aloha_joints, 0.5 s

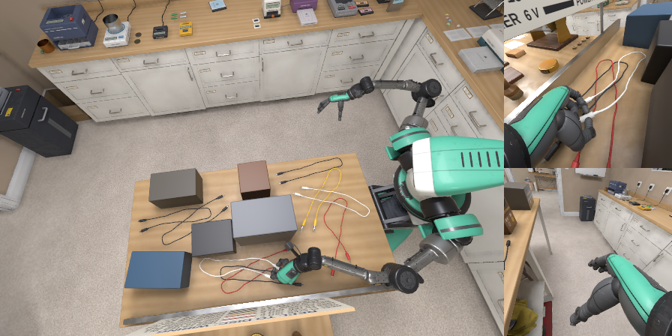R joints 94 132 -57 127 109 -54 45, 407 -457 106, 28 39 -88, 82 -57 1, 96, tips 15 -12 123, 21 106 124, 4 106 125, -13 107 122, -28 104 102. L joints 108 31 -76 55 53 -67 84, 819 249 22, 31 -32 -90, -67 -74 2, 1, tips 18 -35 106, 19 -57 108, 6 -45 62, -10 -43 56, -22 -43 50. Torso joints 101. Base. Camera 869 271 1110, -1 -43 -90, -99 12 -5
[1.891, 0.536, -1.330, 0.966, 0.928, -1.176, 1.462, 0.01, 0.018, -0.035, 0.106, 0.019, -0.057, 0.108, 0.006, -0.045, 0.062, -0.010, -0.043, 0.056, -0.022, -0.043, 0.050, 1.634, 2.304, -0.991, 2.213, 1.904, -0.946, 0.785, 1.00, 0.015, -0.012, 0.123, 0.021, 0.106, 0.124, 0.004, 0.106, 0.125, -0.013, 0.107, 0.122, -0.028, 0.104, 0.102, 0.101, 0.000, 0.000, 0.000]

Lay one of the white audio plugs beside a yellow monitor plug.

[1.905, 0.622, -1.305, 1.112, 0.952, -1.234, 1.453, 0.00, 0.019, -0.043, 0.102, 0.020, -0.049, 0.103, 0.006, -0.045, 0.063, -0.010, -0.043, 0.055, -0.022, -0.043, 0.050, 1.635, 2.305, -0.992, 2.213, 1.905, -0.946, 0.785, 1.00, 0.015, -0.012, 0.123, 0.021, 0.106, 0.124, 0.004, 0.106, 0.125, -0.013, 0.107, 0.122, -0.028, 0.104, 0.102, 0.101, 0.000, 0.000, 0.000]
